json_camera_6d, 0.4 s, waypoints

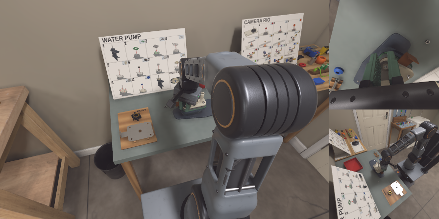R 88 -14 671, 0 66 75, -86 -38 33, 16. Base. Head -14 49. Camera 590, 0 -66 -75
{"arm": {"position": [0.088, -0.014, 0.671], "rotation": [-0.505, 0.649, -0.569, -0.863, -0.379, 0.334], "gripper": 0.016}, "base": [0.000, 0.000, 0.000], "head": [-0.249, 0.848]}

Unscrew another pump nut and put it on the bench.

{"arm": {"position": [0.081, -0.023, 0.678], "rotation": [-0.995, 0.069, -0.067, -0.096, -0.747, 0.658], "gripper": 0.016}, "base": [0.000, 0.000, 0.000], "head": [-0.249, 0.848]}
